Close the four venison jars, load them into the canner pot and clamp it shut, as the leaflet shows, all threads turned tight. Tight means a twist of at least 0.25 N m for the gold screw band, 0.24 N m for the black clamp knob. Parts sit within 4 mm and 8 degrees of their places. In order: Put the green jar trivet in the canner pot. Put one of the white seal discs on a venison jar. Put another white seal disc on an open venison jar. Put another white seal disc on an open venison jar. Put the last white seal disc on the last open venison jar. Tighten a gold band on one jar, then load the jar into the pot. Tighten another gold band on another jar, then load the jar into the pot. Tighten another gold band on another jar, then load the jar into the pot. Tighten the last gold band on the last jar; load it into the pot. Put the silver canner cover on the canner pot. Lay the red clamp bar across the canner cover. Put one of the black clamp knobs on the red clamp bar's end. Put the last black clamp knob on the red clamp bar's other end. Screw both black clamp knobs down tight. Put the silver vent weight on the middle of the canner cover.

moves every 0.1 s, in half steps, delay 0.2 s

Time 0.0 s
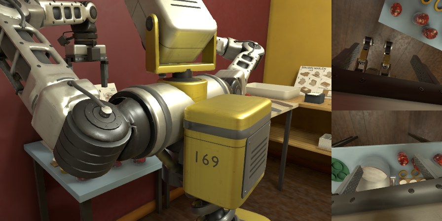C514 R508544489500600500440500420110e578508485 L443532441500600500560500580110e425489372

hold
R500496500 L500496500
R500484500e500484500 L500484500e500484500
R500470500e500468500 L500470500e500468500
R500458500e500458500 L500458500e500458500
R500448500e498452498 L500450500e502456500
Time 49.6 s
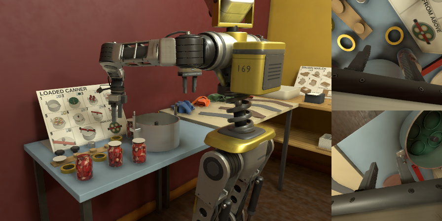C514 R531556562500600500411500454041e593494598 L435590544492600499513502599066e451508480

L421522405498482510500e478500431
L422522403501482508500e480506429
L422524403501482508500e486506432
L421522405500482510500e490506441
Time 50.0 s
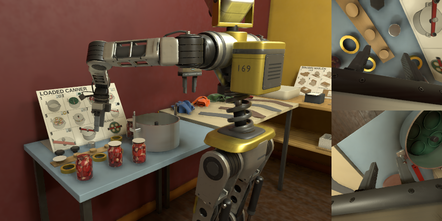C514 R531556562500600500411500454041e593494598 L420594525486599497501503600066e445508464

L421520405500482510500e493506446
L423522407500482510500e499508447
L426522412500484510500e499510459
L438516426501486508500
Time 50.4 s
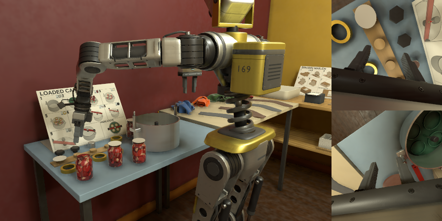C514 R531556562500600500411500454041e593494598 L402599504479598495487502599066e444510451

L455512443501490506500
L471506466501494504500
L487504483
L495502495
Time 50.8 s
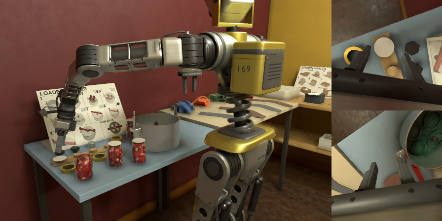C514 R531556562500600500411500454041e593494598 L392602491475597495479500598066e444511446

L498500498
hold
hold
L502508500
L502518502
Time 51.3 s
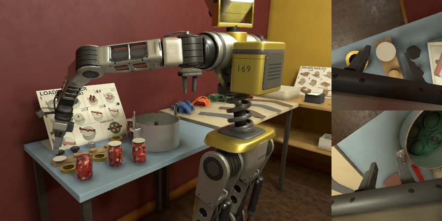C514 R531556562500600500411500454041e593494598 L391602490475597494479500598066e444512446

L500534502
L500546502
L502540502
L500522500
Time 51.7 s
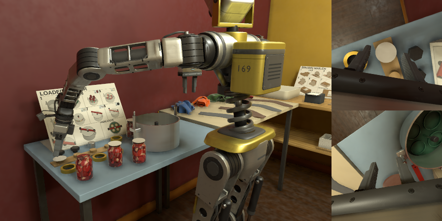C514 R531556562500600500411500454041e593494598 L391608490475597494479500598066e445516449

L500508500
L500502500
hold
L500500500500498502482
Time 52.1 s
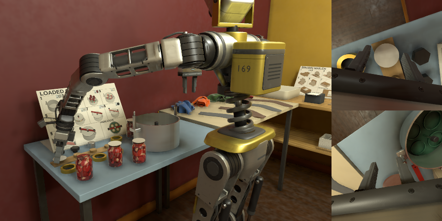C514 R531556562500600500411500454041e593494598 L391612491475597494479500598066e445518450

hold
L500500500500500500500
hold
hold
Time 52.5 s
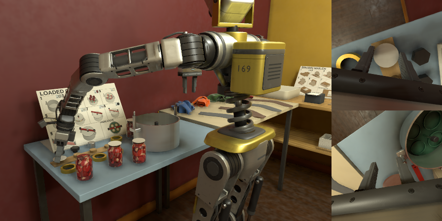C514 R531556562500600500411500454041e593494598 L391612491474596494478500598051e445518450

hold
L500496500
L502488498
L510472492500498500500
L517458483500494500500e497462461
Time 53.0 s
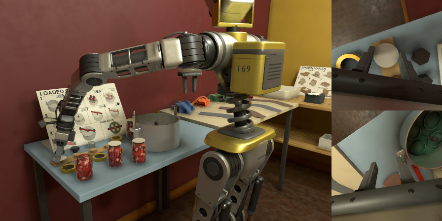C514 R531556562500600500411500454041e593494598 L391611491474597494478500598051e445517449

L532444471500490500500e497450447
L544434459500488498500
L553430453500486498500
L558432447500484498500
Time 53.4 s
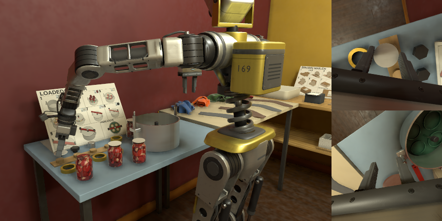C514 R531556562500600500411500454041e593494598 L397601486474596493473500596051e445507437

L563442442498484500500
L568454439498484500500
L570468437498484498500
L568478437500484498500
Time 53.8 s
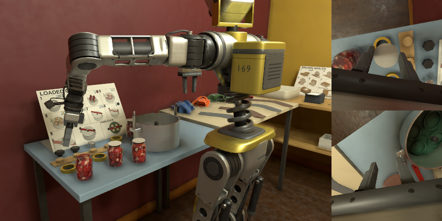C514 R531556562500600500411500454041e593494598 L410587474475596490462500593051e450503417

L560488446500486500500
L546492457498490500500
L529496473
L513498486498498500500
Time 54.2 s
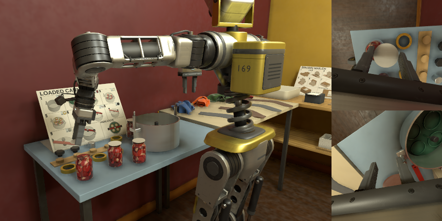C514 R531556562500600500411500454041e593494598 L424583461477597488452499588051e459505403

L505500497500498500500
hold
hold
hold
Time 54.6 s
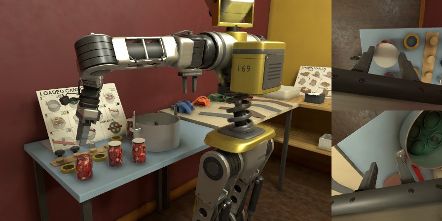C514 R531556562500600500411500454041e593494598 L427582459477596487451500587051e460505401

L500506500
L500516500
L500532500
L500546502502500500500
L502542502
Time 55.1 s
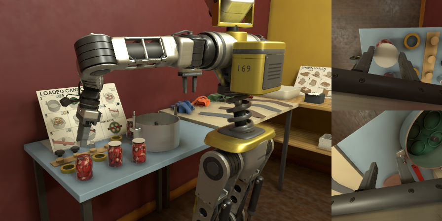C514 R531556562500600500411500454041e593494598 L427585459477597487451500587051e459505402

L502530500
L500516500
L500508500
hold
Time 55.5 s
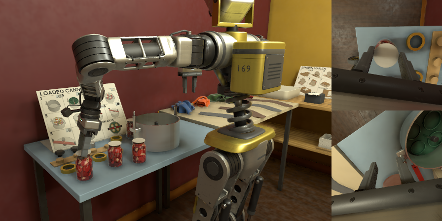C514 R531556562500600500411500454041e593494598 L427593459477597488451499587051e458505405

hold
hold
L500500500500500500510
hold
hold
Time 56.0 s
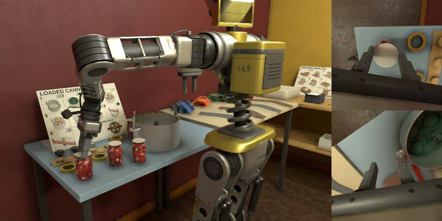C514 R531556562500600500411500454041e593494598 L427593459477597488451499587051e458506405

hold
R498500500498500502500 L500498500
R496500499495502503500 L500494500
R492500497488512508540 L499482504
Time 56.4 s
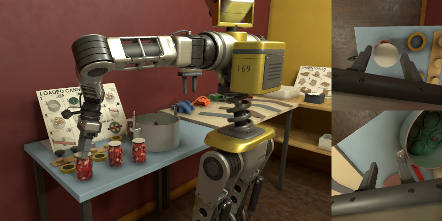C514 R531556562500600500411500454041e593494598 L427593459477597488451499587061e458506405

R485502495477522514540 L501470508500502498500
R477502492462532522540 L502464525501506496513
R467502490447544525521 L504468547501510494500
R463500489435548525500 L506484568502516490500
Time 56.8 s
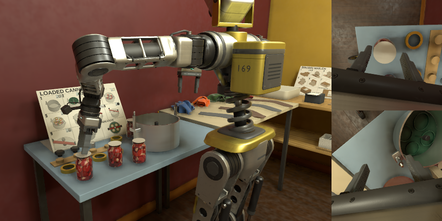C514 R528556561488598483406483470089e600498599 L427588462478597489453499588073e458505404

R461498489427548522500 L506506582502520486500
R459494489422546517500 L506526590503520484500
R461492491419540512500 L509542589503522484500e460498588
R463492493417534508500 L508554583505522485500
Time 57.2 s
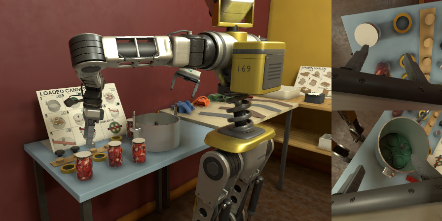C514 R518555558458568441409467526101e612510598 L429589481488599493467502594074e450504418

R466490496416528503500 L507560576507522485500
R470490497425520501500e492556488 L507558566506520487500
R476490498437514501500e488546490 L505548554506516491500
R484492497455508500500 L504532535505510495500
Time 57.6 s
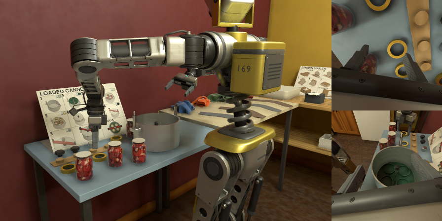C514 R511553557443526422418490557101e613523595 L430602497498600498483502599074e445508437

R492496497476502500500 L501516518503506496500
R496496497490500500500 L501506508
L500502502
hold
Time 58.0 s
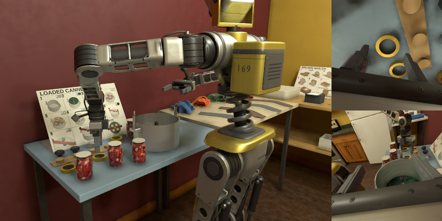C514 R509552557441512420419500559101e611528594 L431605501500600500487500599074e444511443

hold
L500508500
L500518500
L500538500
L500552500
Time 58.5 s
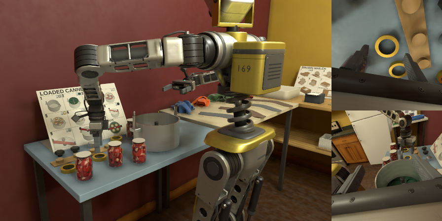C514 R509552557441512420419500559101e611528594 L431607501500600500487500599074e444512443

L500544500
L500526502
L500510500
hold
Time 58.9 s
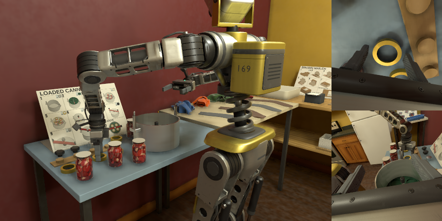C514 R509552557441512420419500559101e611528594 L431616501500600500487500599074e445517447

L500500500502500500500
L500500500502500500460
L500500500500500500460
L500500500500500500460
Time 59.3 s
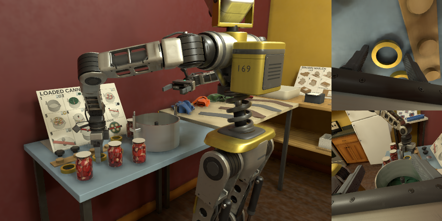C514 R509552557441512420419500559101e611528594 L431617501500600500487500599074e445517446

L500500500500500500490
L500500500500500500490
L500500500500500500490
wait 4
L500494500
L500486500
L500464500
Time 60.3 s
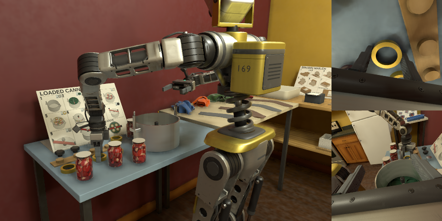C514 R509552557441512420419500559101e611528594 L431616501500600500487500599058e445517446

L502440498500496500500e496464479
L507418495500492500500
L514406488498486500500
R500500500 L533410473498482500500
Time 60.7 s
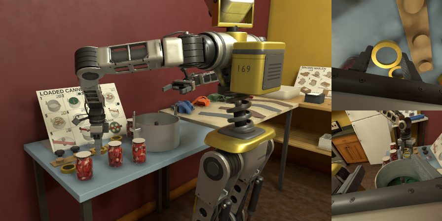C514 R509552557441512420419500559101e611528594 L432601501500600501482499598058e444510441

L552426460500480500500
L566446451500480498500
L568464449498482498500
L556484459498486500500e514496456
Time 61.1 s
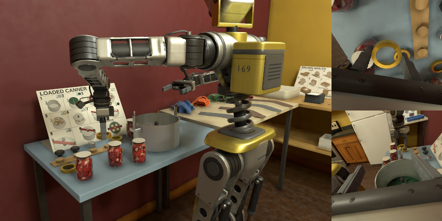C514 R509552557441512420419500559101e611528594 L442587493500600501470499595058e447504426

L537500472500490500500e509498473
L519508485500494498500e504500489
L507508495
hold
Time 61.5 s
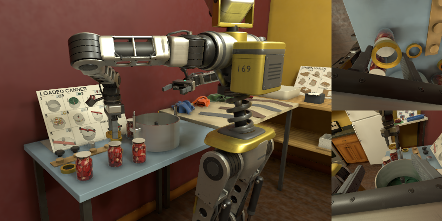C514 R509552557441512420419500559101e611528594 L451586486500600501462499593058e450504419

hold
hold
L500506500
L500512500
L500522498
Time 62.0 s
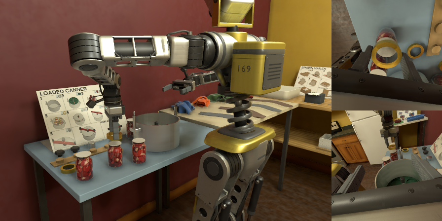C514 R509552557441512420419500559101e611528594 L451587486500600501462500592058e449504419

L500528498
L502524500
L500516500
L500510500
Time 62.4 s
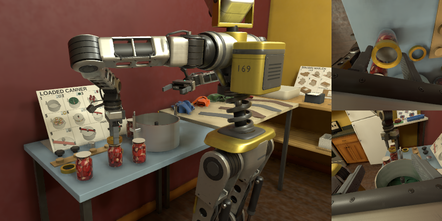C514 R509552557441512420419500559101e611528594 L451592486500600500462500593058e449505421

L500504500
hold
hold
L500504500
L500506500
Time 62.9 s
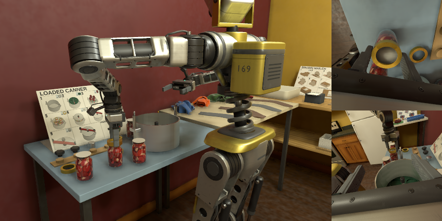C514 R509552557441512420419500559101e611528594 L451593486500600501462500592058e449506421

L500508500
L500508500500508500500
L500506500500548500500
L500506500500592500500
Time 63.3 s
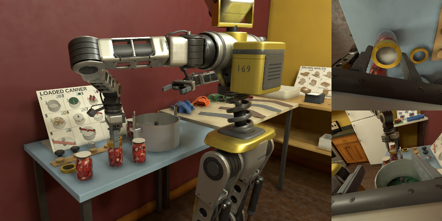C514 R509552557441512420419500559101e611528594 L451594486500600501464500593058e448506422

L500506500500610500500e497494508
L500506500500614500500
L500506500500616500500
L500506500500616500500
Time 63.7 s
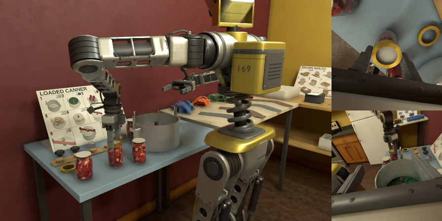C514 R509552557441512420419500559101e611528594 L451594486500600500538500592058e448505423

L500506498500616500500
L500506498500616500500
L500506498500616500500
L500506498500616500500
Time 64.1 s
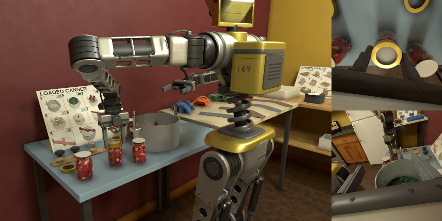C514 R509552557441512420419500559101e611528594 L451595486500600500596500530058e448505423

L500506498500616500500
L500506498500616500500
L498506498500616500500
L498506498500616500500
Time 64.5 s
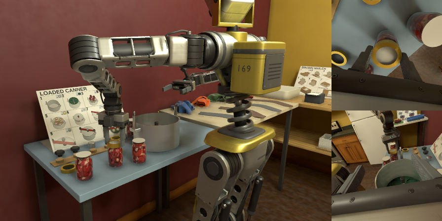C514 R509552557441512420419500559101e611528594 L451595486500600500584500446058e448505423

L498506498500614500500
L498506498500614500500
L498506498500616500500
L498506500500616500500
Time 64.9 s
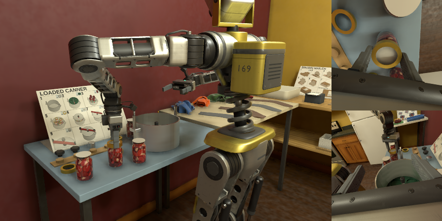C514 R509552557441512420419500559101e611528594 L451595486500600500513500401058e448505423

L498506500500616500500
L498506500500616500500
L498506500500616500500
L498506500500608500500
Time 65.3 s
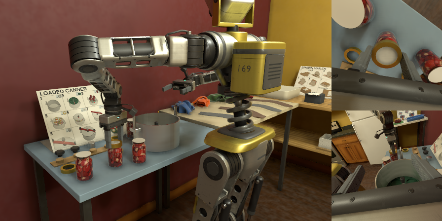C514 R509552557441512420419500559101e611528594 L451595486499600500425499434058e448505423

L500506500500568500500
hold
hold
hold
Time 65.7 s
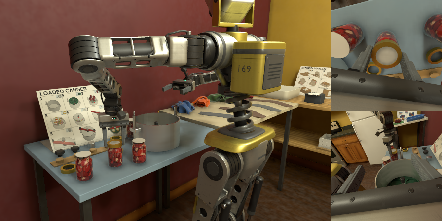C514 R509552557441512420419500559101e611528594 L451595486499600500405499469058e448505423

L500500500
L500494500
L500472500500498500500
L500448500500490500500
L502430502500472500500
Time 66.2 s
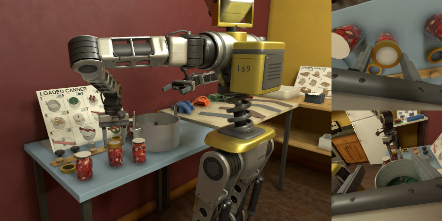C514 R509552557441512420419500559101e611528594 L451593486500600500405500469058e448505422

L502418502500454500500
L505418507500432500500
L512424514500416500500e502480502
L522432526500410500500e493478515
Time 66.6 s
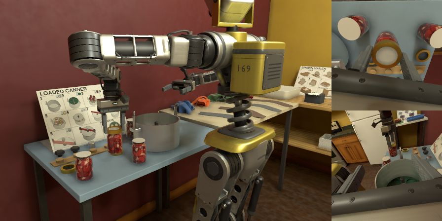C514 R509552557441512420419500559101e611528594 L451576487500600500421500438058e450502417

L530438536500408500500e489480528
L537444541500406500500e486474542
L539444545500404500500e486474546
L538444547500404500500e487470551
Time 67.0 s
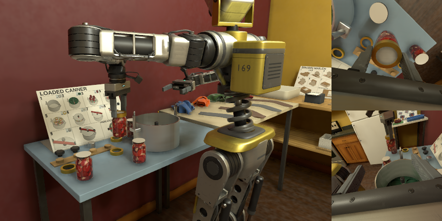C514 R509552557441512420419501559101e611528594 L458563494500600500480500402058e448497423

L539448545500404500500e491464553
L541448546500404500500
L542452548500404500500
L544460552502404500500
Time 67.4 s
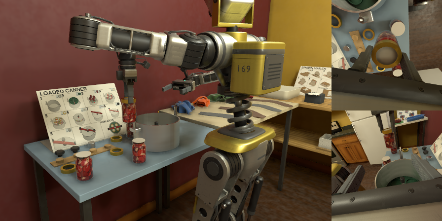C514 R509552557441512420419500559101e611528594 L466551504500600500551500414058e446489435

L547472555502406500500e504464570
R495502493 L549480557500406500500e509462577
R485504479 L551486558500404500500e513466577
R468506454 L551490558500406500500e517470576
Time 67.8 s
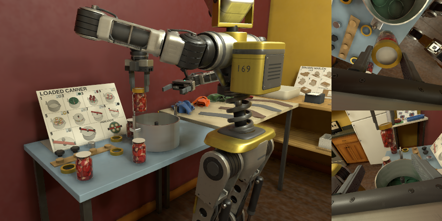C514 R509552557441512420419500559101e611528594 L477544516500600500595500469058e447482451

R451508432 L549492555500412500500e522472571
R441512420 L541492546502426498500e522478557
R438512414 L531494534502442498500e517484540
R438510416 L519494522500464500500e512488526
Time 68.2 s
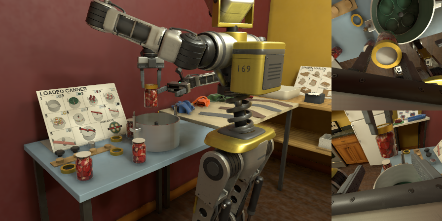C514 R499554543442512420419501559101e601532593 L487543528500600500594500533058e451476466

R444510425 L508496510500484500500e508494514
R462506449 L504498503500494500500
R481504470 L500498500
R492502488
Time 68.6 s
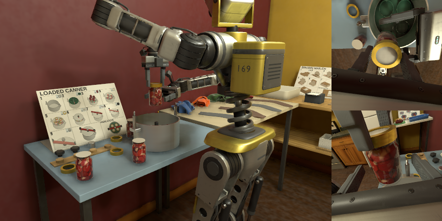C514 R487556527442512420419501559101e588536591 L490543531500600500587500549058e453474470

hold
hold
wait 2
R502500500500500502460
R502500500500500502460
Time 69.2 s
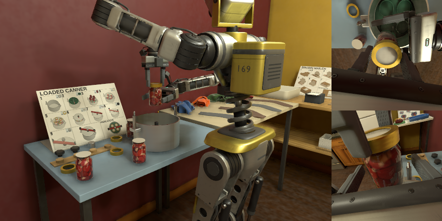C514 R486557526441512420419501559101e587537590 L490543531500600500587500549058e453474470

R500498500500500500460
R500498500500500500460
R500500498500500500490
R500500498500500500490
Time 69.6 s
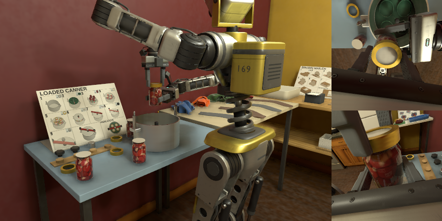C514 R486557526441512420419500559060e587537590 L490543531500600500587500549058e453474470

R500500500500500500490
hold
L500498500500508500500
L500498500500544500500
L502498500500584500500
L500498500500602500500e494516501
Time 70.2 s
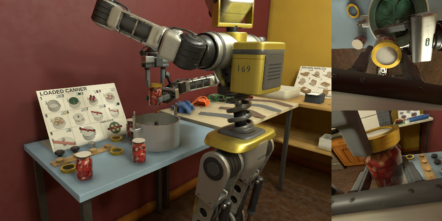C514 R486557526441512420419500559060e587537590 L490543531500600500590500543058e453475470

L500498500500604500500
L500500500500604500500e494516501
L500500498500604500500
L500498498500606500500e494514499
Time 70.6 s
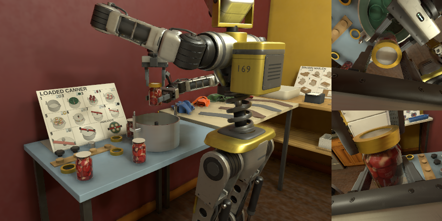C514 R486557526441512420420500559060e587537590 L490543531500600499595500469058e451479471

L500498500500606500500
R502498500500500500500 L500500500500604500500e496514501
L500500500500604500500
L500500500500606500500e496512499
